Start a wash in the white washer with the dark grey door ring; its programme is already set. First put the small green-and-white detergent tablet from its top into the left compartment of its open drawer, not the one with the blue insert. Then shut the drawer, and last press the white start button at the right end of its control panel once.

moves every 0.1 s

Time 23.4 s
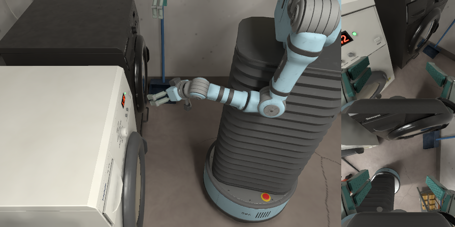C545 R491634545500600500521500598120e547595533 L494680460440557556569500573120e587650415

hold
hold
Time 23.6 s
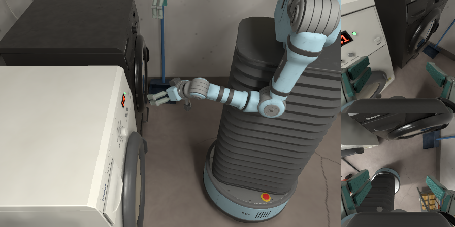C545 R491634545500600500521500598120e547595533 L494680460440557556569500573120e587650415

done
